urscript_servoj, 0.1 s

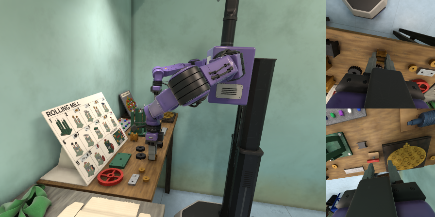R joints 82 71 86 117 53 96 -161, 439 -290 151, 1 1 -100, -1 -100 -1, 41. L joints 74 63 68 122 -96 -76 -93, 359 231 21, 0 0 -100, 2 100 0, 26. Torso joints 823. Base. Camera 214 1000 452, 13 -96 -25, -99 -15 4
servoj([1.4248, 1.2418, 1.4987, 2.0443, 0.9230, 1.6724, -2.8166]) # right
rq_move(144) # right
servoj([1.2937, 1.1012, 1.1919, 2.1287, -1.6703, -1.3329, -1.6231]) # left
rq_move(185) # left
set_torso([0.823])
set_base([0.000, 0.000, 0.0000])

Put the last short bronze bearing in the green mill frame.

servoj([1.4247, 1.2433, 1.4987, 2.0456, 0.9230, 1.6718, -2.8166]) # right
servoj([1.3634, 1.1173, 1.2104, 2.1692, -1.5775, -1.4021, -1.6102]) # left
rq_move(224) # left
set_base([0.000, 0.000, -0.0003])
